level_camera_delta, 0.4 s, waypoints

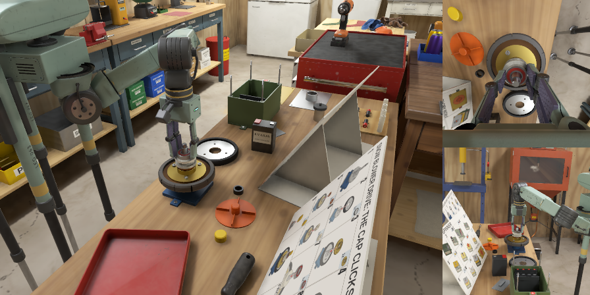R -103 436 700, 0 100 0, -90 0 44, 39. Base. Camera 570, -1 53 85, 100 2 0

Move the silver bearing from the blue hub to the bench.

R500478500500500500461 B500500500
